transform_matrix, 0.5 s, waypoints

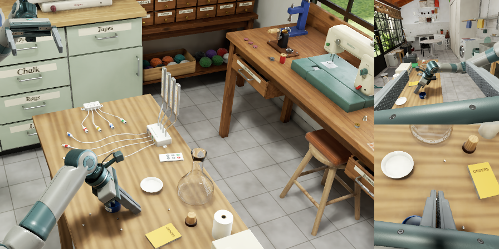R 696 -363 17, 57 -11 -81, -19 -98 0, 4. L 523 55 390, -2 -100 -9, -100 1 9, 128. Camera 357 -1319 1072, 37 72 -58, 91 -42 6
right matrix: 0.796 -0.194 0.573 0.696 -0.157 -0.981 -0.114 -0.363 0.584 0.001 -0.812 0.017; gripper: 0.004
left matrix: 0.088 -0.996 -0.020 0.523 -0.089 0.012 -0.996 0.055 0.992 0.089 -0.088 0.390; gripper: 0.128

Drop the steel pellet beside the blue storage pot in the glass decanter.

right matrix: 0.775 -0.160 0.611 0.789 -0.124 -0.987 -0.102 -0.359 0.620 0.003 -0.785 0.197; gripper: 0.000
left matrix: 0.087 -0.996 -0.020 0.523 -0.089 0.012 -0.996 0.055 0.992 0.088 -0.087 0.390
